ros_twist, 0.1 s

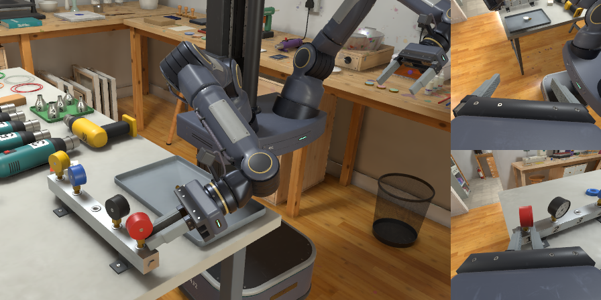R 505 -676 71, -20 -90 -38, -98 22 0, 17. L 463 64 215, -14 -74 -66, -96 27 -11, 110. Camera 1061 -972 545, -70 56 -44, 61 79 5

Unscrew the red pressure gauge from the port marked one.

right_twist: {linear: {x: -0.001, y: 0.000, z: 0.000}, angular: {x: 0.00, y: 0.00, z: 0.00}}
right_gripper: {position: 0.009}
left_twist: {linear: {x: 0.000, y: 0.000, z: 0.000}, angular: {x: 0.00, y: 0.00, z: 0.00}}
left_gripper: {position: 0.110}
